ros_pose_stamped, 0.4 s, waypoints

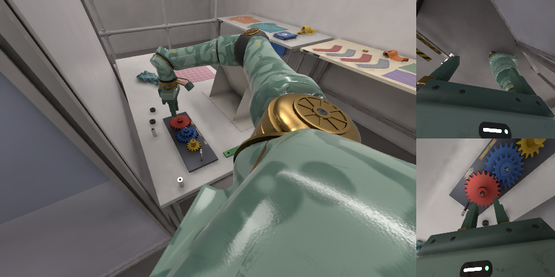R 483 -480 962, -1 -1 -100, -41 91 -1, 34. L 410 389 1099, 0 -1 -100, 0 -100 1, 110. Base. Head -62 48. Camera 100 -70 1382, 31 -59 -74, -88 -47 0
right_pose: {position: {x: 0.4827, y: -0.4796, z: 0.9617}, orientation: {x: 0.208, y: -0.978, z: 0.005, w: 0.005}}
right_gripper: {position: 0.0338}
left_pose: {position: {x: 0.4096, y: 0.3888, z: 1.0986}, orientation: {x: 1.000, y: 0.000, z: 0.001, w: 0.003}}
left_gripper: {position: 0.1100}
base: {forward: 0.0000, left: 0.0000, turn_left: 0.000}
head: {pan: -1.083, tilt: 0.838}

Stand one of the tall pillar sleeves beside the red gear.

right_pose: {position: {x: 0.4932, y: -0.4656, z: 0.9631}, orientation: {x: -0.018, y: -1.000, z: 0.004, w: 0.003}}
left_pose: {position: {x: 0.4094, y: 0.3889, z: 1.0986}, orientation: {x: 1.000, y: 0.000, z: 0.001, w: 0.003}}
